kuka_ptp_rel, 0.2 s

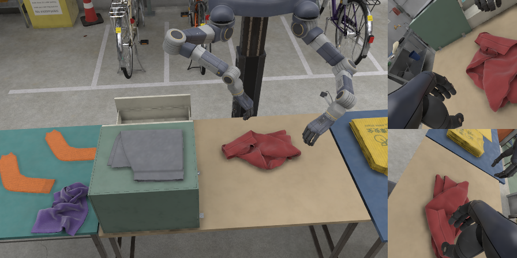R joints 49 98 -110 110 96 -47 -16, 392 -140 1008, -7 -25 -97, 30 92 -26, 38, tips 15 21 124, 21 73 125, 4 74 125, -12 73 121, -27 76 109. L joints 38 63 -67 65 85 -74 -54, 580 166 998, 0 0 -100, -35 94 0, 39, tips 15 -20 124, 21 -74 125, 4 -74 125, -12 -75 122, -27 -77 110. Torso joints 680. Base. Camera 1654 -415 2181, -70 2 -71, 5 100 -2

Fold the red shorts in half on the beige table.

R: PTP_REL {A1 -7.78, A2 -1.26, A3 -3.35, A4 -2.87, A5 -2.03, A6 -0.96, A7 1.70}
R: GRIP(33.2)
R: SET_thumb({thumb_x 0.0, thumb_y 3.2, thumb_z 0.1})
R: SET_index({index_x 0.0, index_y -2.3, index_z -0.2})
R: SET_middle({middle_x 0.0, middle_y -2.2, middle_z -0.2})
R: SET_little({little_x 0.0, little_y -1.2, little_z 0.0})
L: PTP_REL {A1 -1.04, A2 -0.63, A3 -0.50, A4 -0.15, A5 0.08, A6 0.17, A7 -1.23}
L: GRIP(38.5)
L: SET_thumb({thumb_x 0.1, thumb_y 1.2, thumb_z 0.0})
L: SET_middle({middle_x 0.1, middle_y 1.8, middle_z -0.5})
